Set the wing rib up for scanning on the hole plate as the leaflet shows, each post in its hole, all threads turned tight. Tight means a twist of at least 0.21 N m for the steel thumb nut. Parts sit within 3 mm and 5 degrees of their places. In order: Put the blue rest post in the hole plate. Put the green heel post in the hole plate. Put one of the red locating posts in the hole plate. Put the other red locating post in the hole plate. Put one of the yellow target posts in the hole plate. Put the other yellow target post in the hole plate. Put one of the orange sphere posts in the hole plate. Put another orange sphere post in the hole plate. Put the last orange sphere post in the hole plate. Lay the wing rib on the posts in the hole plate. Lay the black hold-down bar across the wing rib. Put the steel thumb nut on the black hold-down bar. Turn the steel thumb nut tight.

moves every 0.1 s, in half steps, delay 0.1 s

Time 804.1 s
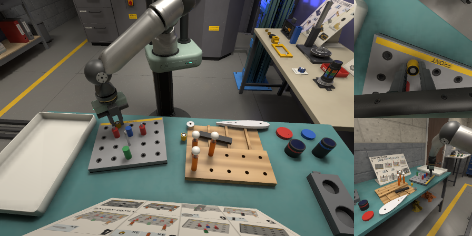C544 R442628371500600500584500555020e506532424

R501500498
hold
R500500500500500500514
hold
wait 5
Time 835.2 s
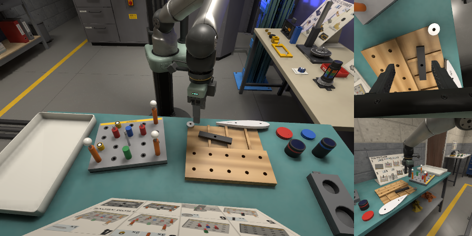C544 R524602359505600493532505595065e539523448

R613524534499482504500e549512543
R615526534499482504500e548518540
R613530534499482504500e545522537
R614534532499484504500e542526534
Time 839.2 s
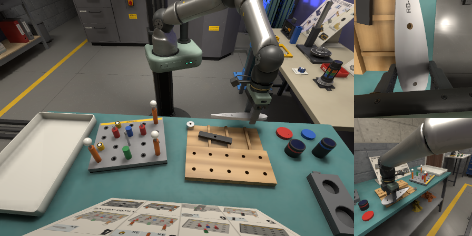C544 R570619374500600495501505600055e559535463

R394444490510496501500e459458478
R392450489510496501500e456464473
R390458488510496501500e453468468
R388462490510496501500e454474467
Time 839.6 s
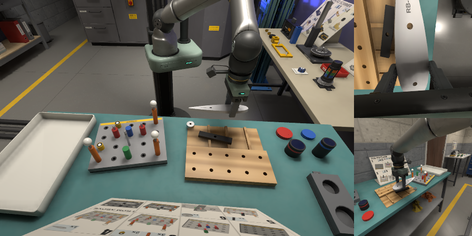C544 R550609372500600501499499600055e550526458

R386464489510496501500e453480464
R387468487510496501500e451486463
R385472487510496501500e448490460
R385476487510496501500e446496458
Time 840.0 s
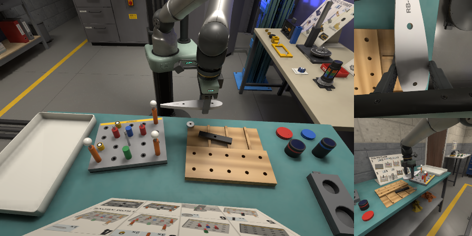C544 R522601369500600509495491599055e540521450

R384480488510496501500e444500457
R384484488508496501500e442504457
R382490488508496501500e439512453
R382496488510496501500e436520450
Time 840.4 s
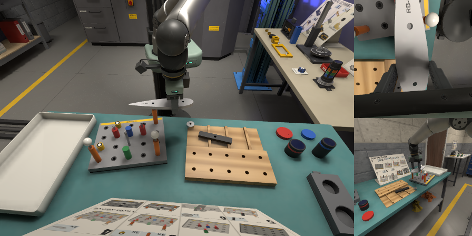C544 R496597366499599517492483598055e527520441

R382508488510496501500e434528450
R387520487510496501500e434534452
R401538489508496501500e441540456
R421550492506496502500
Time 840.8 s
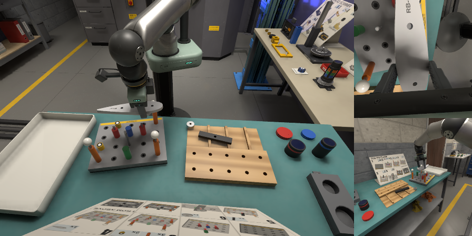C544 R471600363498597525489475596055e513526430

R451552495504498501500
R478544497
R494526500
hold
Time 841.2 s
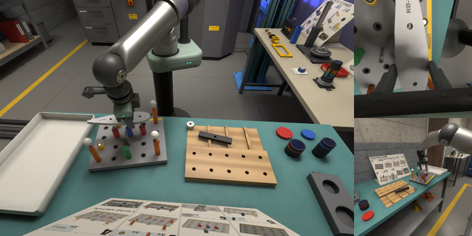C544 R461610362498596527487473595055e505534424

hold
R500498500
R500502500
R500514500501498503500
R500528500
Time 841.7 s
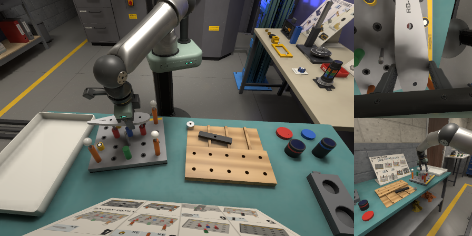C544 R461611362498596527488473596055e505534423

R500526500
R500518500
R500514500
R500516500
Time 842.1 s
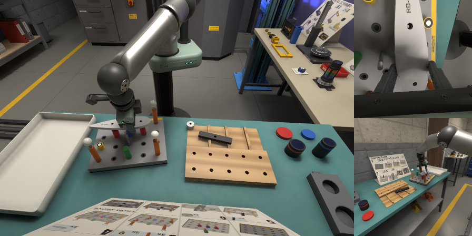C544 R461616362496596527487472595055e506537423

R500518500e506514495
R500518500
hold
R500502500
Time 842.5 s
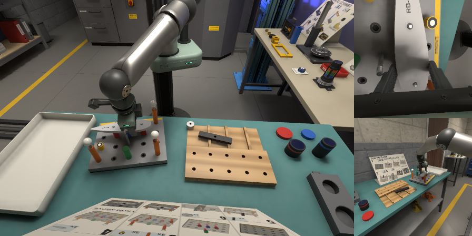C544 R461620362497596527487472595055e506539422

hold
hold
R500504500500500500519
hold
hold
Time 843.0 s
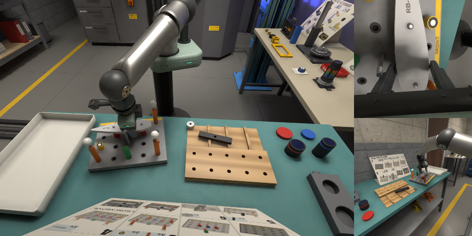C544 R461620362497596527487472595073e506539422

hold
R500498500
hold
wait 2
R500476500
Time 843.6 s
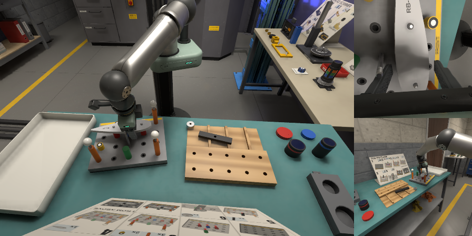C544 R461620362497596527487472595074e506539422

R503452499
R515430499497502501500
R532422498497504503500e524462524
R564432495494510506500e547468530
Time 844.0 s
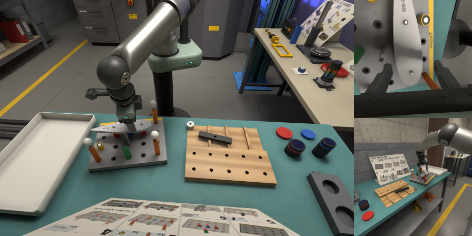C544 R463611362497596527487473596074e506534424

R595454492491514510500e566474536
R612476491488516511500e575482541
R616492493488518511500e574494538
R616504491488518511500e573508534
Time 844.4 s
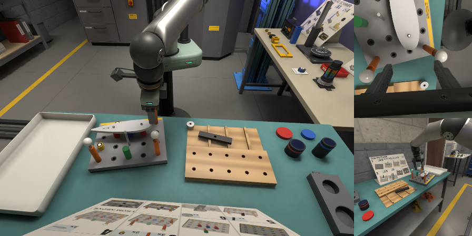C544 R485600360492598519500481598074e519528431

R614512492489518513500
R614520492489518513500
R612528491490518512500
R609536493492516512500e555546518
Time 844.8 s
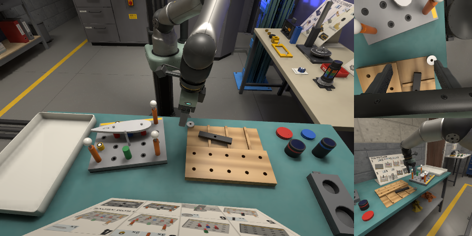C544 R510603359485598512515490598074e534531438

R605544493492516512500e552554514
R594554494492516512500e541556509
R577560495493514508500e530554503
R549558497496508505500
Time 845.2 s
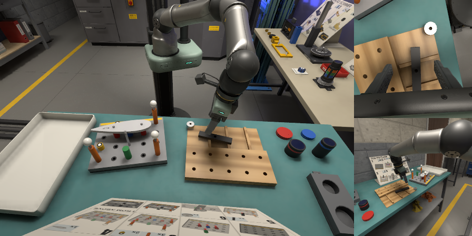C544 R532614357477597509528498596074e545542442

R523544499499504504500
R506524500
hold
R500500500
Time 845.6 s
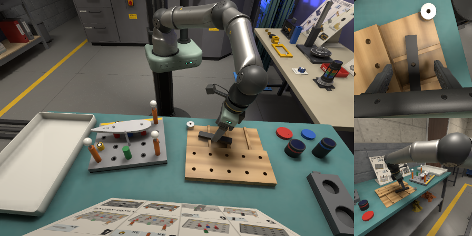C544 R536622357474596509531500595074e548549441

hold
R500500500500500500460
R500500500500500500460
R500500500500500500468
hold
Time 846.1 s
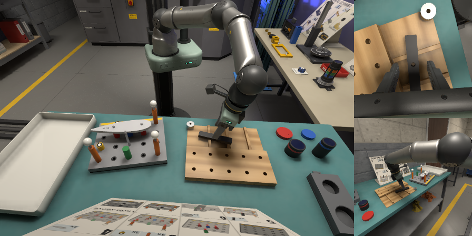C544 R537622357475596508531500595035e548549441

R500502500
R501518498
R501534498499498497500
R500538500
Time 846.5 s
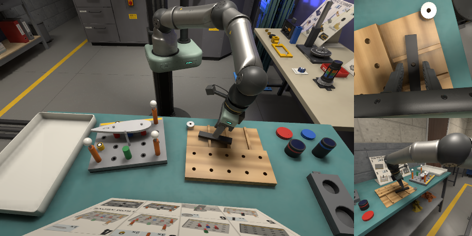C544 R537623357475596508531500595033e548550441

R502534501
R500526500
R500516500
R500508500
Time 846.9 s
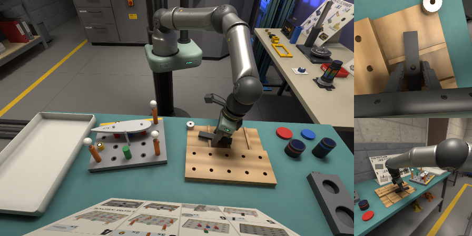C544 R537631357476597508530500595033e548553440

hold
hold
hold
R499500502500500500467
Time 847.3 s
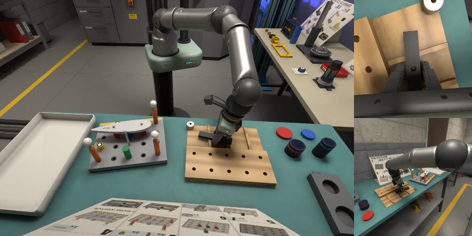C544 R537632357476597508530500595033e548553440

hold
hold
R502500501
hold
hold
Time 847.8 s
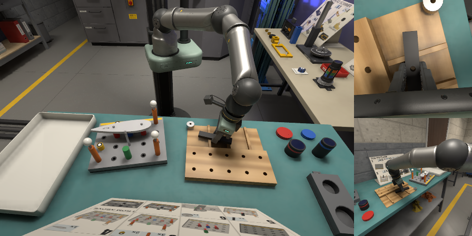C544 R537632357476597508530500595023e548553440

hold
hold
R496480499500502500500e501496503
R490456499500506500500
R463438497500516500500
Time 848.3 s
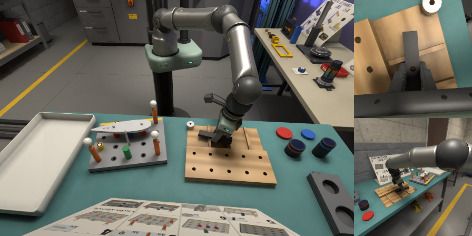C544 R536629357476597508531500595023e548553441

R433428493500526500500
R413426491500534500500
R404428493500540500500e454470473
R398436491500542500500e449480469
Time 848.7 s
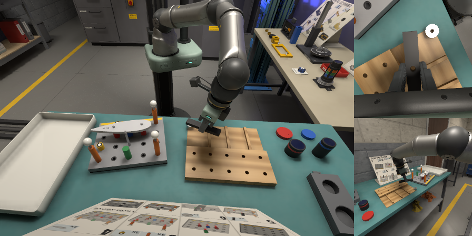C544 R524615356478597512547500588023e543545438

R396440490500542500500e443482467
R394444490502544501500e434484464
R392450489502544501500e426488462
R388456488500546500500e420494462
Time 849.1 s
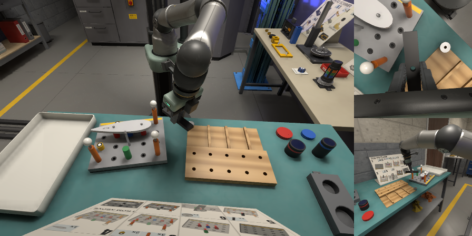C544 R498601353483597520576500565023e530540431

R388462488500546500500e413498464
R387472487500546500500e406506464
R384488488500546500500e402514465
R399518489500542500500e411526470
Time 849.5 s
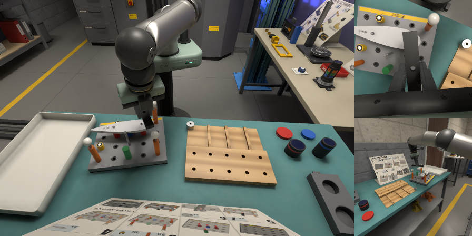C544 R473593350491597524594500535023e511540423

R417542490500534500500e428532477
R452552493500522500500e460530487
R478546497e487522494
R496526499498502499500e503512497
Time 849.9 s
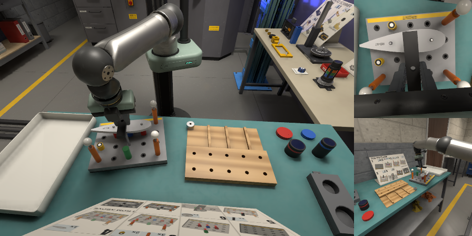C544 R458602349497597526599500513023e495546417

hold
hold
hold
R497516501
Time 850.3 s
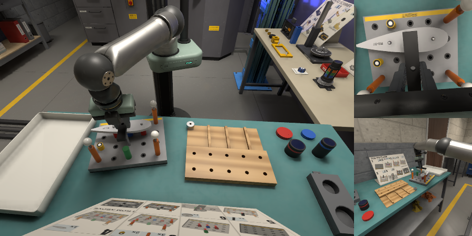C544 R458604348497597525599500513023e496548417

R497532501
R500530500
R500518500
R500516500
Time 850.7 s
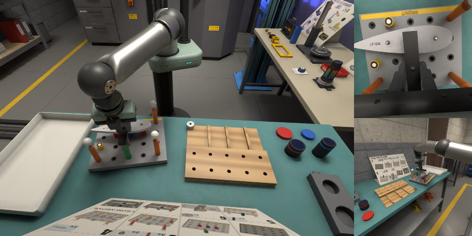C544 R458610349497597525599500513023e496550416

R500520500
R500520500
R500520500
R500520500
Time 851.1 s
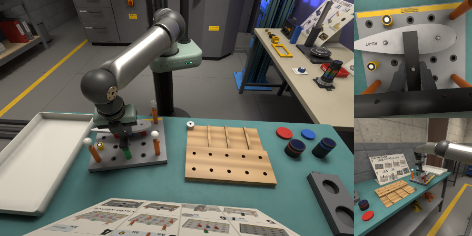C544 R458613349497597525599500513023e497551416

R500518500
R500510500
hold
R500500500
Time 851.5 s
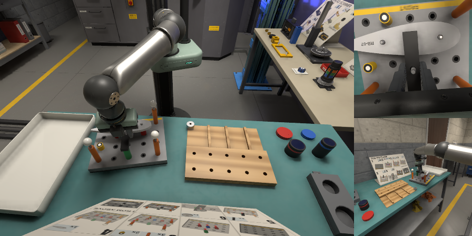C544 R458617349497597525599500513023e497553416

hold
R500500500499500502515
hold
hold
hold
